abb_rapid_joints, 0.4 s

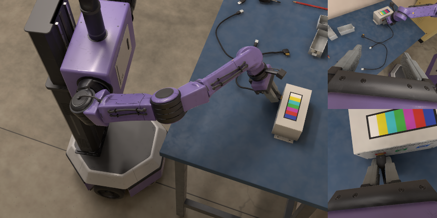R joints 113 8 66 67 64 79 49, 686 -41 36, 56 -10 -82, -19 -98 0, 19. L joints 170 1 -44 77 105 -129 136, 469 354 354, 40 -68 -61, -84 -54 4, 94. Torso joints 547. Base. Camera 476 -894 1303, -12 50 -86, 98 17 -4
T_ROB_R: MoveAbsJ [112.7,8.5,65.7,66.8,63.6,79.3,48.8], vmax, fine, tool0;
T_ROB_R: g_MoveTo 18.8;
T_ROB_L: MoveAbsJ [169.7,1.2,-43.7,76.6,104.5,-128.6,135.9], vmax, fine, tool0;
T_ROB_L: g_MoveTo 94.0;
Set_torso [546.8];
Set_base [0.0,0.0,0.0];

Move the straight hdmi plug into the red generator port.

T_ROB_R: MoveAbsJ [111.4,7.4,65.7,63.0,63.8,78.1,46.9], vmax, fine, tool0;
T_ROB_R: g_MoveTo 0.2;
T_ROB_L: MoveAbsJ [169.0,1.4,-43.5,76.1,104.6,-128.4,136.0], vmax, fine, tool0;
Set_base [0.1,0.0,0.0];
